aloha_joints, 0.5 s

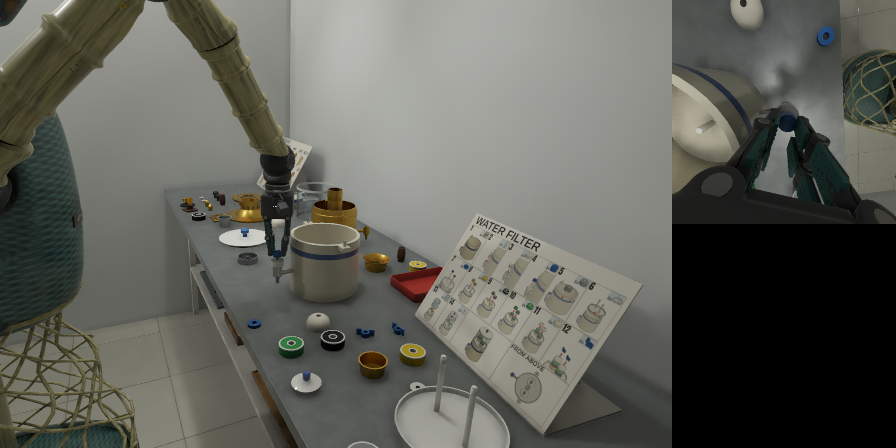R joints 140 -1 28 110 -30 -37 151, 657 19 141, 0 0 -100, -97 24 0, 21. Torso joints 550. Base. Camera 535 -1061 557, 24 92 -31, 97 -24 4
[2.443, -0.011, 0.495, 1.917, -0.519, -0.654, 2.633, 0.19, 0.550, 0.000, 0.000, 0.000]

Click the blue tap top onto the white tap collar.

[2.431, -0.006, 0.496, 1.918, -0.533, -0.646, 2.643, 0.00, 0.549, 0.000, 0.000, 0.000]
